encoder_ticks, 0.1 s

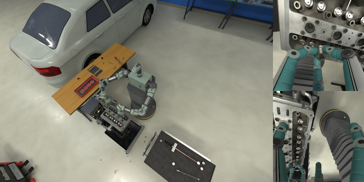R joints 76 46 -65 105 144 -135 -55, 461 -233 1024, -13 9 -99, -95 27 15, 142, tips 0 -82 147, 71 41 147, -71 41 146. L joints 82 12 -87 92 108 -109 -112, 530 -3 963, 17 -1 -98, 68 -72 12, 16, tips 0 18 146, 10 -5 143, -13 -12 146. Torso joints 413. Base. Camera 759 555 2515, -37 -33 -87, -55 83 -9
2912,2566,1310,3237,3681,510,1422,142,0,-82,147,71,41,147,-71,41,146,2987,2189,1064,3091,3274,808,769,16,0,18,146,10,-5,143,-13,-12,146,413,0,0,2048

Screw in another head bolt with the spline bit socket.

2912,2567,1310,3238,3681,510,1422,142,0,-81,147,71,41,147,-71,41,146,2986,2188,1063,3094,3272,811,775,0,0,9,142,8,-3,142,-4,0,139,413,0,0,2048
